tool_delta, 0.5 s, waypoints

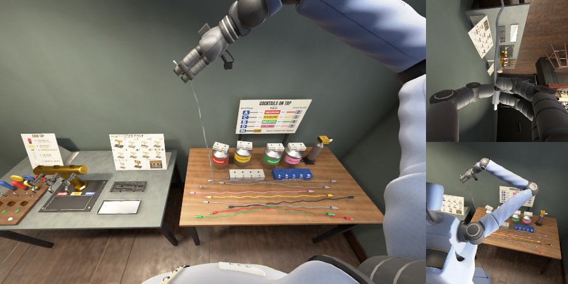R -106 170 510, -78 62 11, -14 0 -99, 5, tips 0 -17 159, 15 7 161, -15 14 161. Base. Camera 971, 0 70 72, 100 0 0

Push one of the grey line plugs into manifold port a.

R500500497500500500495t500513493i500488493m500489495 B500501500
